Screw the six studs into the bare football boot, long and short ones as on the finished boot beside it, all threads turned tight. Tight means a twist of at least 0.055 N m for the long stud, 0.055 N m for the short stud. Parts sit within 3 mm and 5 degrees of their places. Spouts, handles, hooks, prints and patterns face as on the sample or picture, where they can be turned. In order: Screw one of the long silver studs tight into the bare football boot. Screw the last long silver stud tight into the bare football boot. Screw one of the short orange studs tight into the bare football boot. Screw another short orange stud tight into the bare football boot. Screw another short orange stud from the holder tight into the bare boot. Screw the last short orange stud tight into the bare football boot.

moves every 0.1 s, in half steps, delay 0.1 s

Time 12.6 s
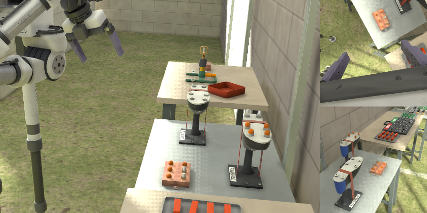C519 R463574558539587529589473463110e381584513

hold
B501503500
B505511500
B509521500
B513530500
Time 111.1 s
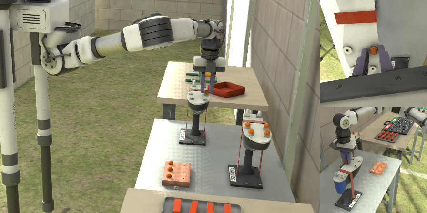C519 R549625652500600500595500530022e500560576

R500500500500372500500e507524497
R500500500500372498500
R500500500500374498500e505520497
R500500500500374498500
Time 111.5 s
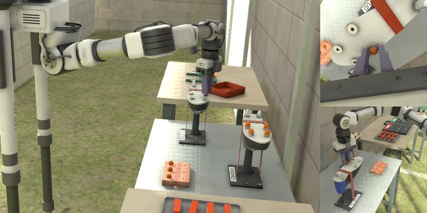C519 R549625652500600500538500593022e501566575

R502500500500374500500e504520499
R500500500500374500500
R500500500498374498500e504516501
R500500500500372498500
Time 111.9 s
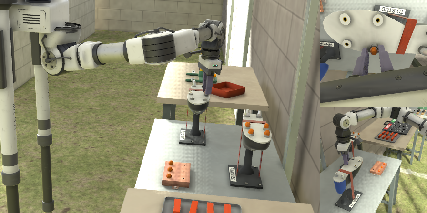C519 R549625652500600500454500589022e503570575

R500500500500372498500e502514498
R500500500500374500500
R500500500500374498500e502514498
R500500500500374498500
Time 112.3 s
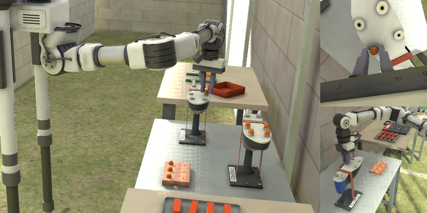C519 R549625652500600500402500522022e503574575

R500500500500374498500e502510500
R500500500500374498500
R500500500498374498500e502512500
R500500500500372498500e502512500
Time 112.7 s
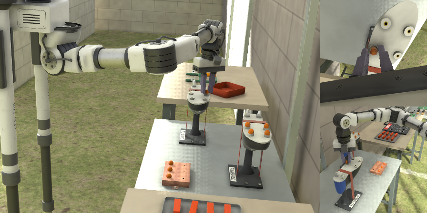C519 R549625652500600500414500448022e503576575

R500500500500372498500
R500500498500374500500e502508502
R500500500500374498500
R500500500500382498478e503508505
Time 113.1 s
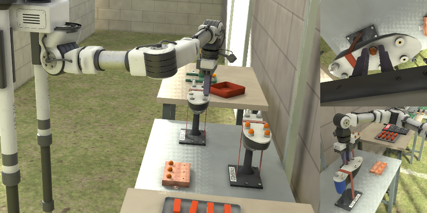C519 R549625652500600500495500400022e504579575

R500500500500422498500
R500500500500466500500
hold
hold
